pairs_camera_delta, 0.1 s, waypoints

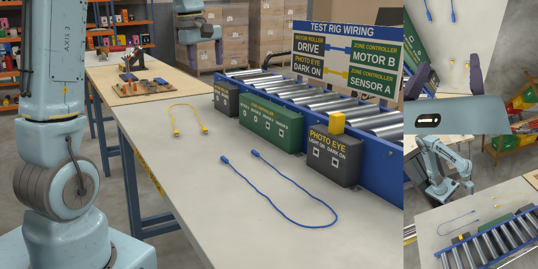R -17 -172 908, 10 94 34, -80 28 -53, 72. Base. Camera 448, -4 -93 -35

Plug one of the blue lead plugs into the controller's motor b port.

position x=+1 y=+0 z=-1 rotation rx=+0.1 ry=+0.0 rz=+0.1 | base forward=+7 left=+12 turn_left=+2.2
